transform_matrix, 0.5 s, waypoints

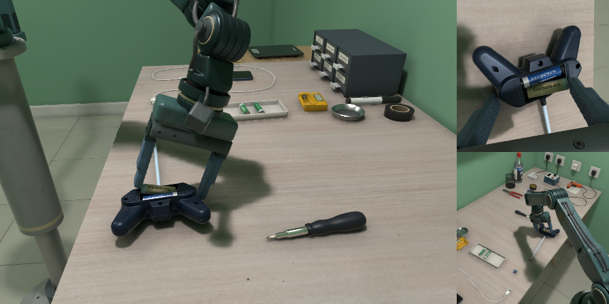R 413 -379 794, -37 -13 -92, -91 -12 38, 85. Camera 457 -807 1096, 8 86 -51, 100 -9 -1
matrix: 0.164 -0.915 -0.369 0.413 -0.984 -0.124 -0.129 -0.379 0.072 0.384 -0.920 0.794; gripper: 0.085

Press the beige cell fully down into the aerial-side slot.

matrix: 0.162 -0.922 -0.350 0.413 -0.984 -0.125 -0.128 -0.378 0.074 0.366 -0.928 0.793; gripper: 0.077
